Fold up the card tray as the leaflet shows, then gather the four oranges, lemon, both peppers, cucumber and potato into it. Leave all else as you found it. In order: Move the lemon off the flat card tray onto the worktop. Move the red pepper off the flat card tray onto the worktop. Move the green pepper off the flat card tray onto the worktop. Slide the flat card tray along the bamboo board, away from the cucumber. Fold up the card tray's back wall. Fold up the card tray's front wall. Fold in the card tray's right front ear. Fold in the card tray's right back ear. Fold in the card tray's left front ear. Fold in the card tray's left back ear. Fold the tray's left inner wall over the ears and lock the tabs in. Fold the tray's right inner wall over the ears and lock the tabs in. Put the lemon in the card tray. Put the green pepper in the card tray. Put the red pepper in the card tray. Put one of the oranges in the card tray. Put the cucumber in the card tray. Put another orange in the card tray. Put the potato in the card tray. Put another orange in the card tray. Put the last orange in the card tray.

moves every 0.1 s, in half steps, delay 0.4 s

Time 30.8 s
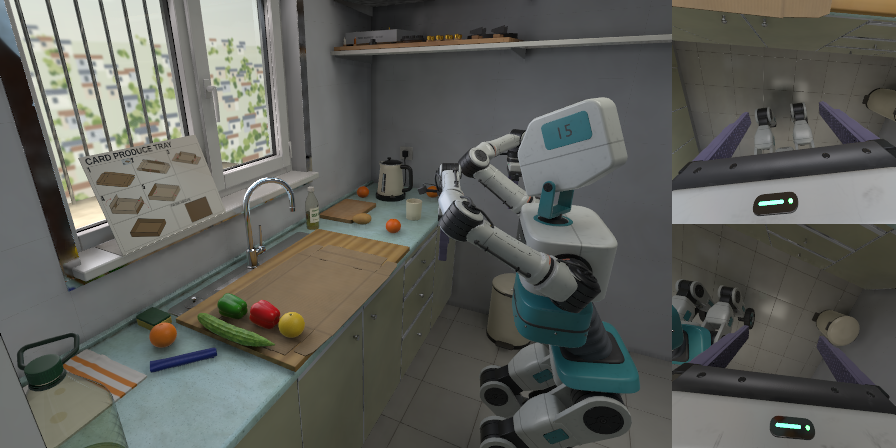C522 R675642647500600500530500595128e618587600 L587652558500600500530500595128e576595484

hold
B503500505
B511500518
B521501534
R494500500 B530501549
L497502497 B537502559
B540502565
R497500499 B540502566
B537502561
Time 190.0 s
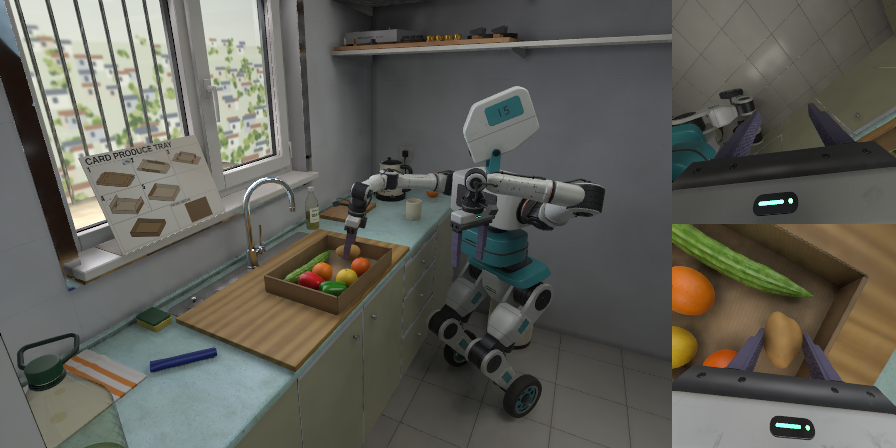C522 R505680609480598506526500597067e551622673 L600652536500600500412500453089e672596519

hold
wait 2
R502462499502502504500
R503424503502504510500
R507396517504506514500
R506394541504508516503
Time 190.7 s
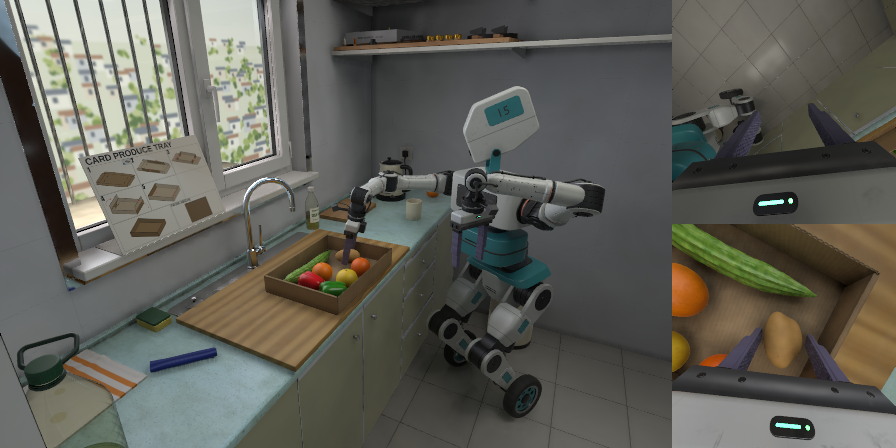C522 R505683610480598505526500597081e551623673 L600652536500600500412500453089e672596519

R505426578509510520500
R506468612511512521505
R504500628510514519500
R503514631508514518503e503500614
R505522630510512518500e513500612
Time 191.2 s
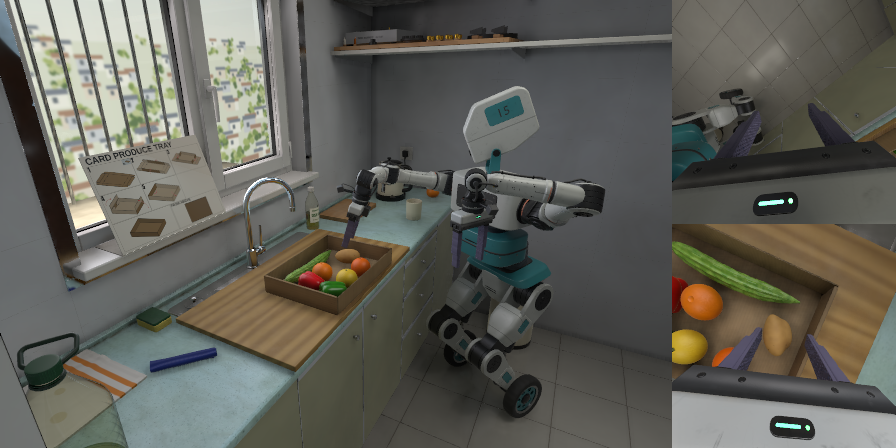C522 R506663614471595509530500595081e552613677 L600652536500600500412500453089e672596519

R506522632510512518500e516514606
R506522632510512518500e522524604
R506522632511512515503e529524600
R506520632510516513500
R506518632509520511500
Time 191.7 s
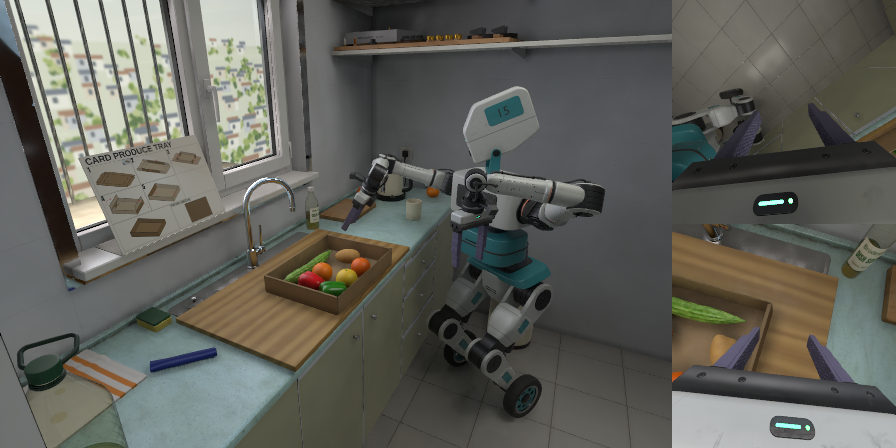C522 R508661647454586521541500591089e552611707 L600652536500600500412500453089e672596519

R507518634508526508500
R507514634506530504500
R507514634506532504500
R508514633506532504500
R508512633505532502500
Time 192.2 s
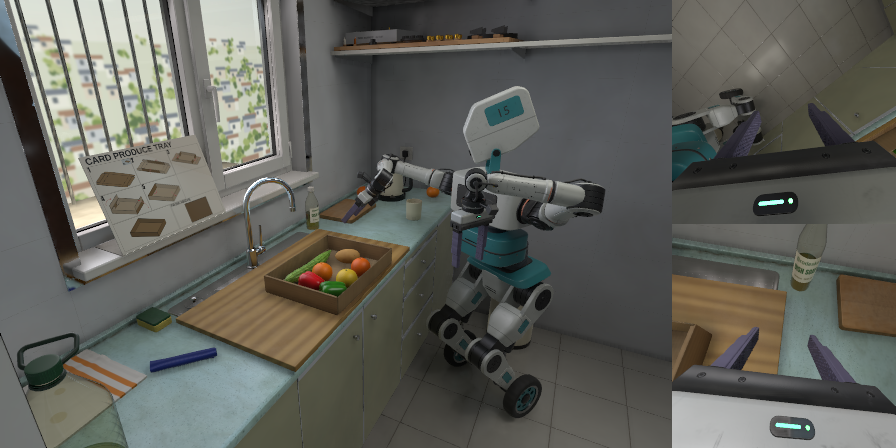C522 R509666683445577534553500585092e561618734 L600652536500600500412500453089e672596519

R508512631505530502500
R508512631506530504500
R508512633506532504500
R508512633506532504500
R510510631506530504500
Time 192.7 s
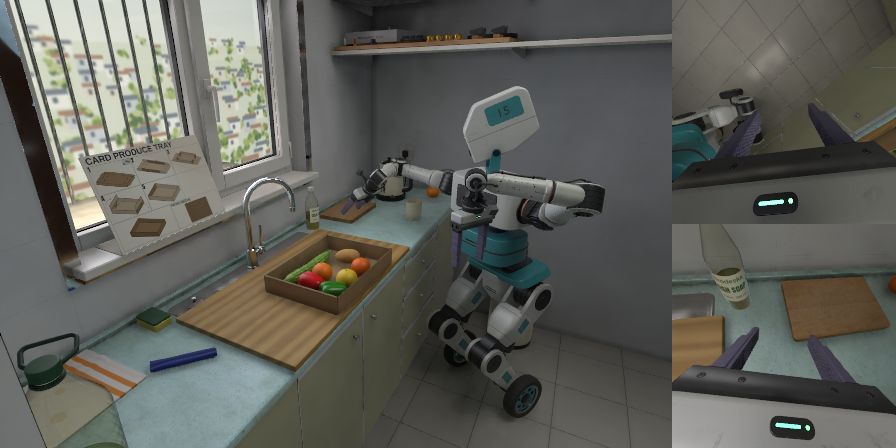C522 R511670720455573552575499566092e575628752 L600652536500600500412500453089e672596519

R511506630506530504500e541522520
R516500630503532503500e534522514
R521494628501534502500e526518511
R525490626498536501500
R527486625496536502500
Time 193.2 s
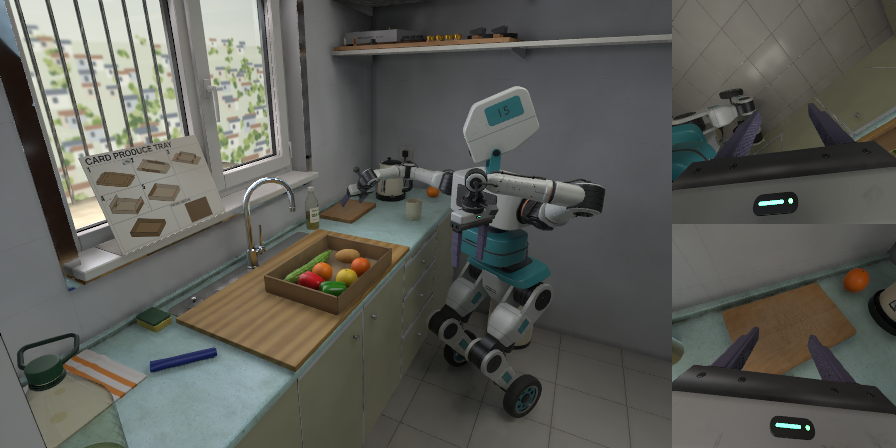C522 R514673757470569566591499542092e590634762 L600652536500600500412500453089e672596519

R529482625496536502500
R529480620496536502500
R526482613498534501500
R523484595498526501500
R515486572498520501500
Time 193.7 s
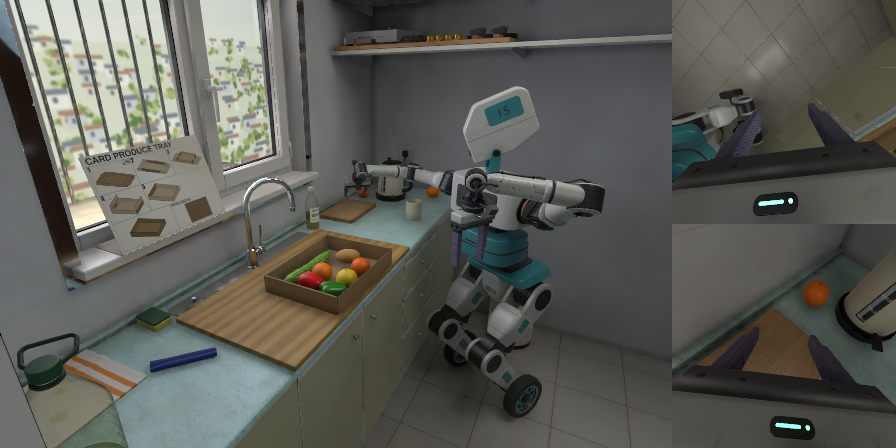C522 R520672792493569572600500510092e596638765 L600652536500600500412500453089e672596519

R507492538
R498496510503502501500
hold
hold
hold
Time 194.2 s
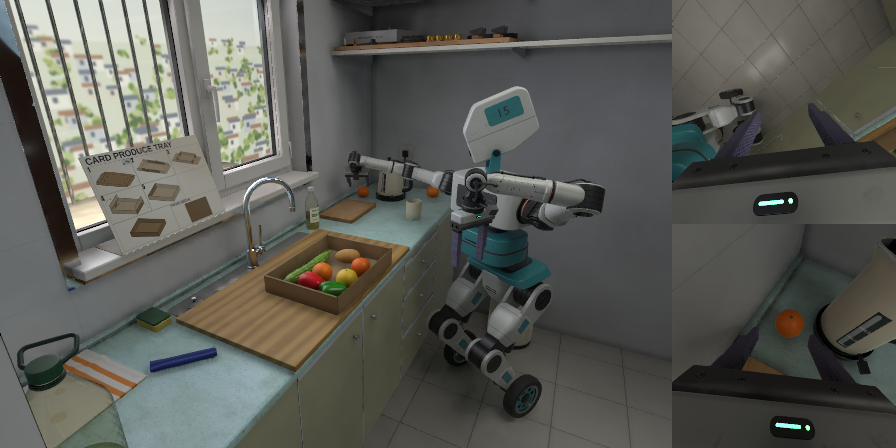C522 R528668821514573568598500481092e591635763 L600652536500600500412500453089e672596519

hold
hold
R496500502
hold
hold
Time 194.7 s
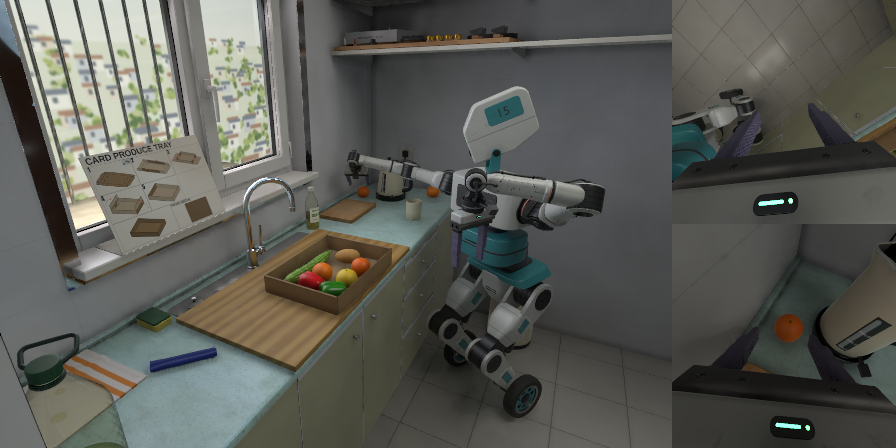C522 R528668822514572568598500480092e591635762 L600652536500600500412500453089e672596519

hold
R509518511500504500500
R520540526500506500500
R524552537500506500500
R521552539500506500500
R517550541e504510498
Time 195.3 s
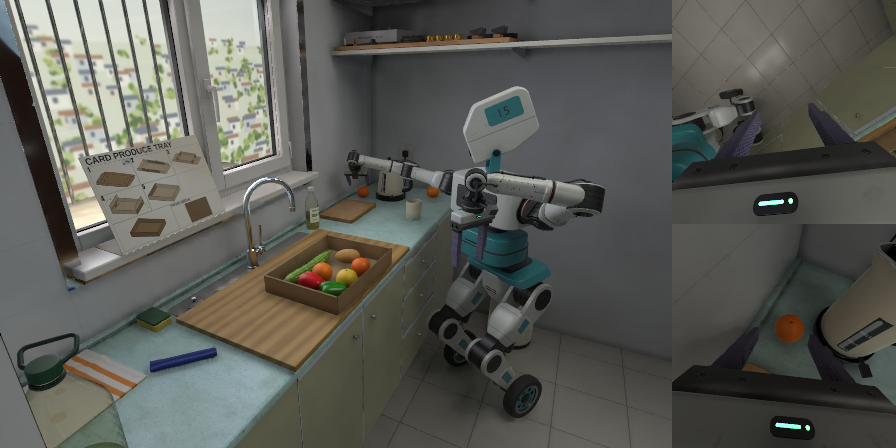C522 R527668822514572568598500480092e590634762 L600652536500600500412500453089e672596519

R513546542
R511540537
R507530527
R502516514
hold
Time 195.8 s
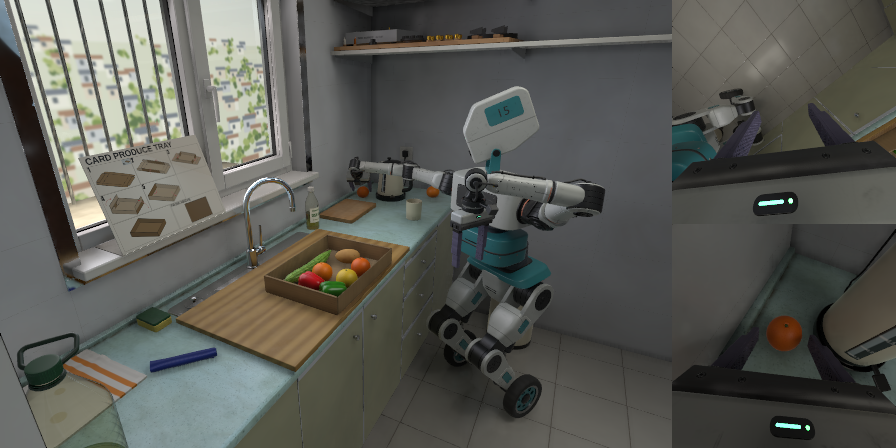C522 R533680831518571568597500475092e592636763 L600652536500600500412500453089e672596519

hold
R500498500500500500495
hold
R500500500
hold
R500500500500500500495
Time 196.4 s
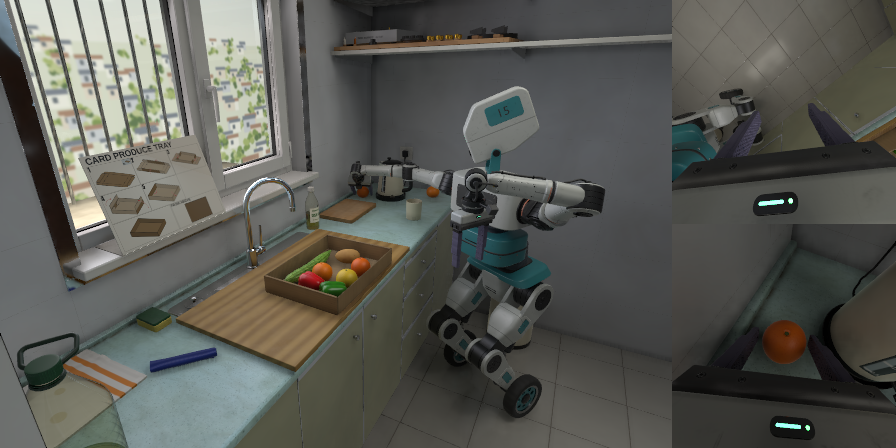C522 R534687838518572567597500475092e592636763 L600652536500600500412500453089e672596519

R500500500
R500500500500500500495
hold
R500500500500500500495
hold
R500500500500500500495
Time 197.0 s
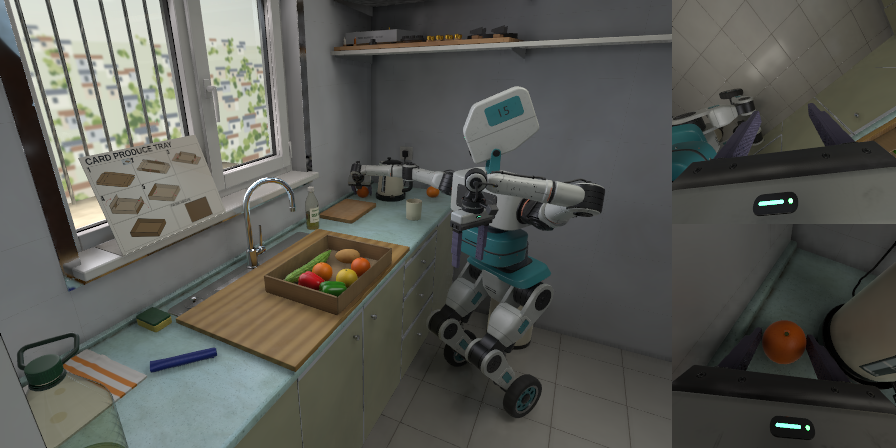C522 R534687838518572567597500475082e592636763 L600652536500600500412500453089e672596519

hold
R499498498
R498482490500500500495
R497464482
R494450474500500500505
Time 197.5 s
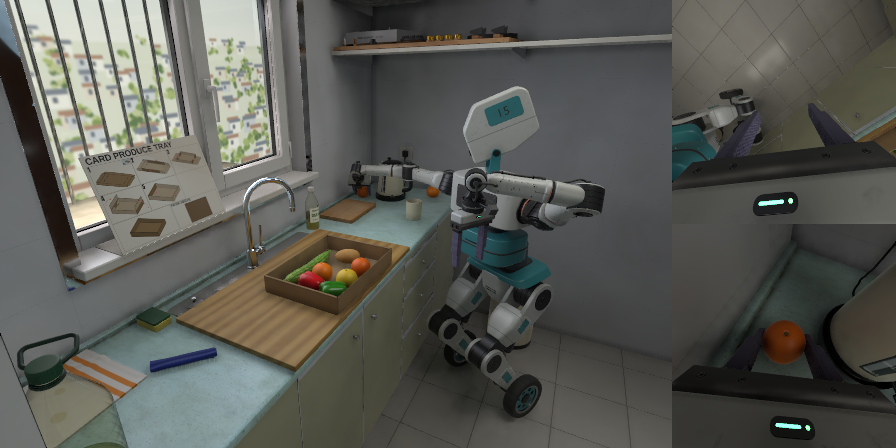C522 R534687838518572567597500475070e592636763 L600652536500600500412500453089e672596519

R493446473
R494462481500500500505
hold
hold
hold
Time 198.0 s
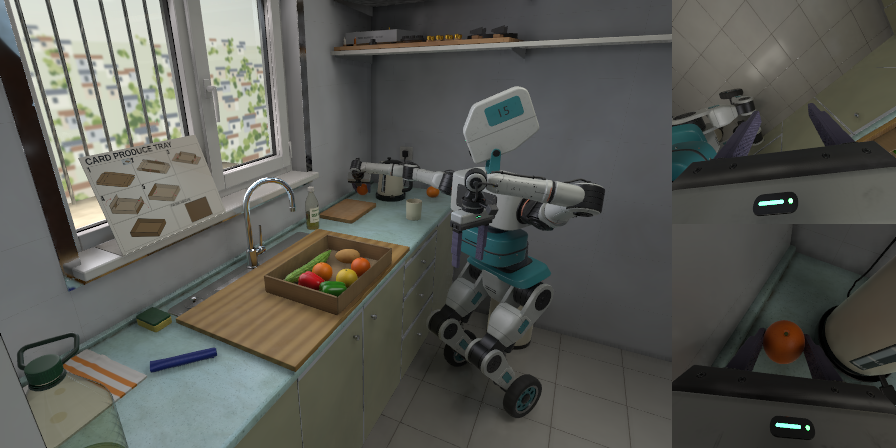C522 R534680834517572567597500475068e592636763 L600652536500600500412500453089e672596519

R492470471
R485444439500498500500
R480452411502486499500
R477478395504472498500e526518511
R475500385506466500500e533522512
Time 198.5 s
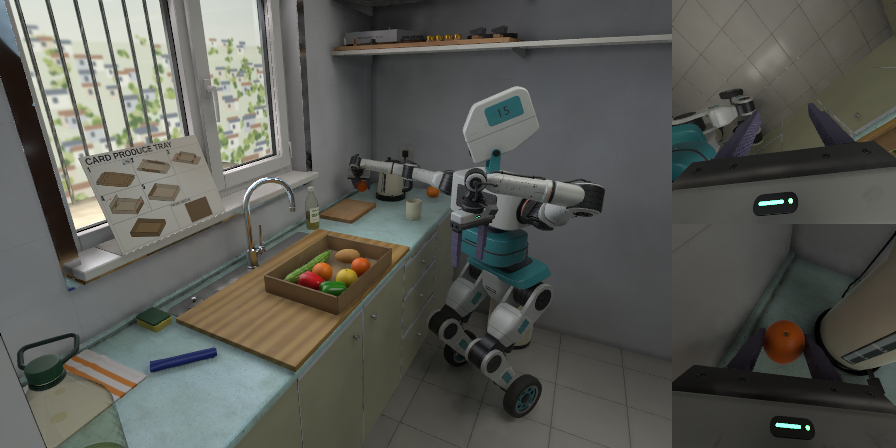C522 R533676832517572567597500475068e592636763 L600652536500600500412500453089e672596519

R475510378504464500500e523516508
R476516376504464498500e513500505
R475516374501462497500
R474512372501462497500
R476506371499464498500
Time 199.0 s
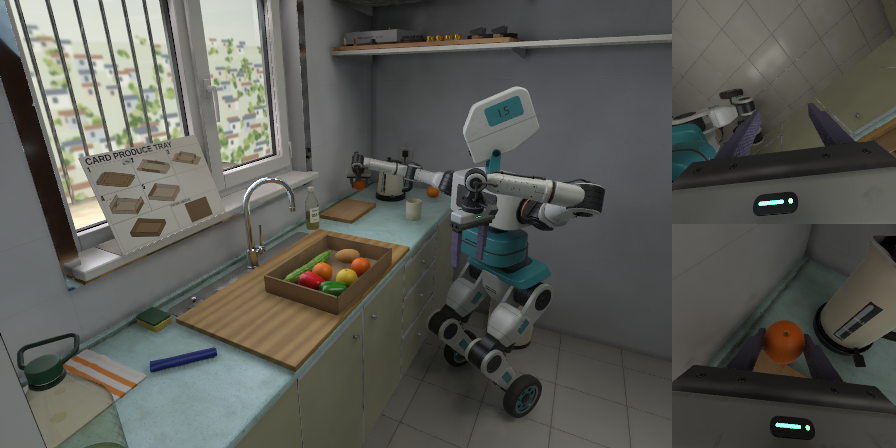C522 R527667808504569572600501493068e597638765 L600652536500600500412500453089e672596519

R480500370499466498500
R482494369497466497500
R482490369496468495500
R482488369497468497500
R482488369497468497500
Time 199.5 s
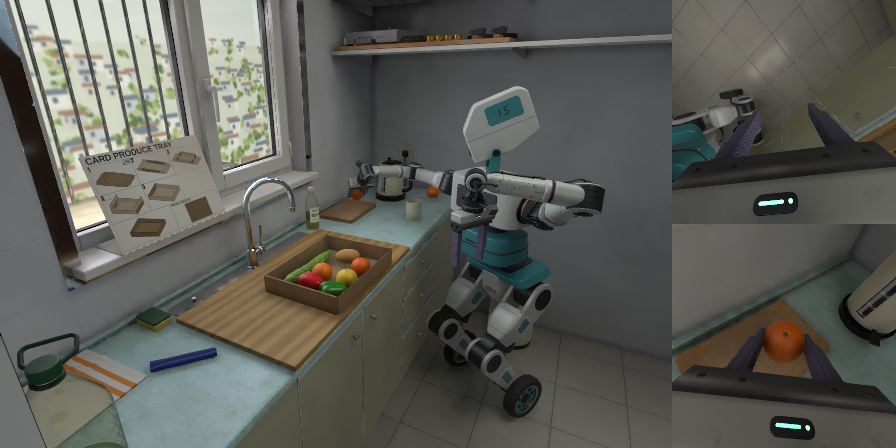C522 R520670773479567571596500528068e597637765 L600652536500600500412500453089e672596519

R483488368494468496500
R483486368494468496500e445470458
R483486368497466497500e446462453
R482484369497466499500e444466445
R484486370497468497500e446466440
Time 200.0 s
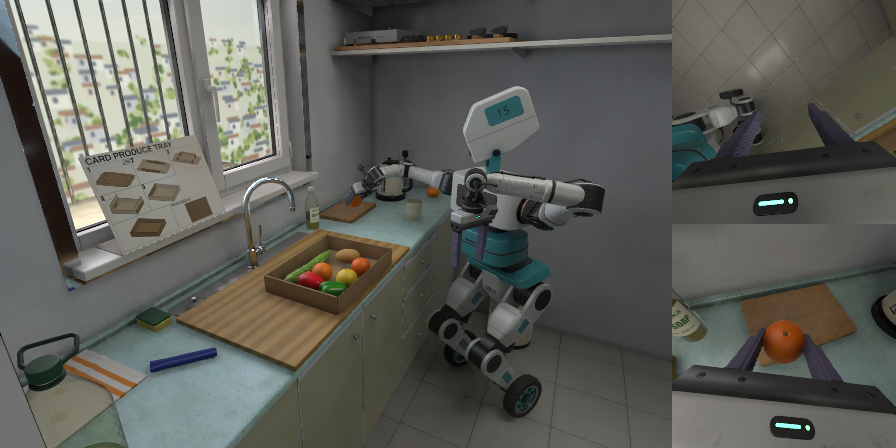C522 R515667738460569561583499556068e583632758 L600652536500600500412500453089e672596519

R486488369496468495500
R483486368495468498500
R483486368495468498500
R483486368497468497500
R483486368498466496500
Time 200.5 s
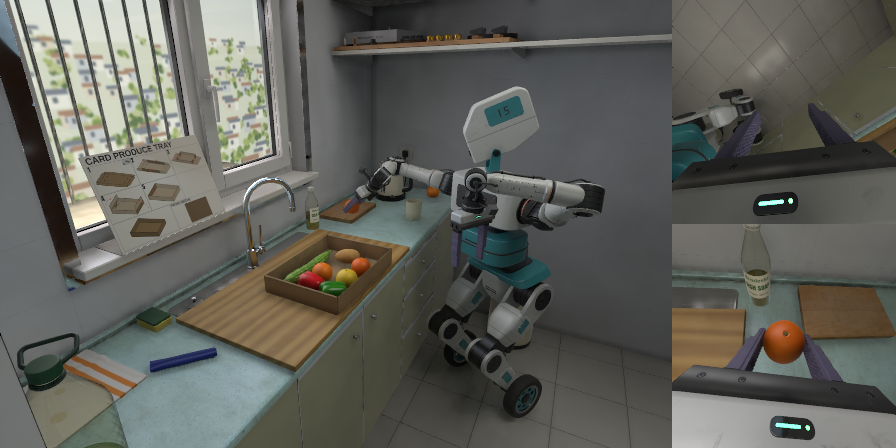C522 R510664702446572544562498578068e568623744 L600652536500600500412500453089e672596519

R482488369498466496500
R480488370498468494500
R480486371498468494500e482482421
R480486370498468496500e488480420
R480486370498468496500
